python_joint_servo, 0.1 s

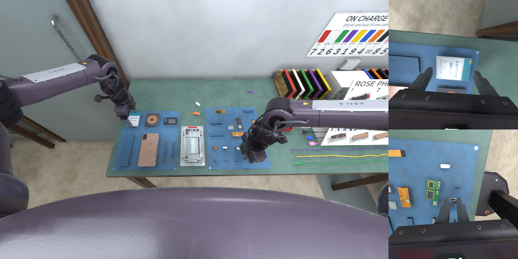R joints 90 55 -122 121 -62 -16 53, 347 -220 42, 0 0 -100, -99 -16 0, 14. L joints 83 41 -108 69 -67 2 30, 552 307 38, 0 1 -100, 100 1 0, 89. Torso joints 771. Base. Head 0 60. Camera 122 -1 662, 49 0 -87, 0 -100 0
right.servo_j([1.574, 0.955, -2.126, 2.108, -1.077, -0.274, 0.924])
right.gripper.move(0.014)
left.servo_j([1.446, 0.724, -1.880, 1.208, -1.171, 0.043, 0.521])
left.gripper.move(0.089)
torso.move(0.771)
base.move(0.000, 0.000, 0.000)
head.move(-0.002, 1.050)

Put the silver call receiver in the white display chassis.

right.servo_j([1.584, 0.793, -2.086, 2.041, -1.110, -0.220, 0.793])
right.gripper.move(0.007)
left.servo_j([1.446, 0.723, -1.880, 1.206, -1.170, 0.044, 0.520])
